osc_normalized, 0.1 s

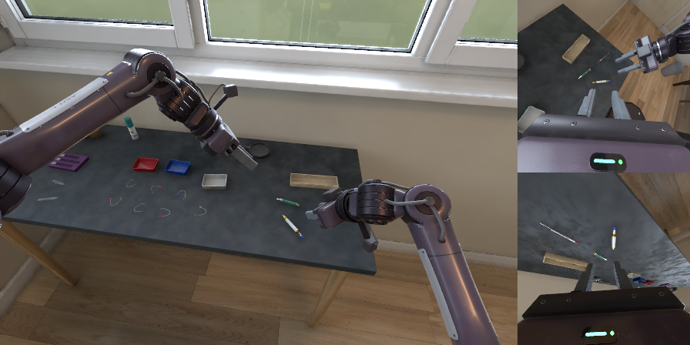R 559 -75 113, 44 41 -80, -68 73 0, 36. L 582 107 247, 8 -64 -77, -85 -45 28, 30. Camera 136 13 676, 69 11 -72, 16 -99 0

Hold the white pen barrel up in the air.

[0.001, -0.001, 0.003, 0.000, 0.000, 0.000, 0.34, 0.000, 0.000, 0.000, 0.000, 0.000, 0.000, 0.46]
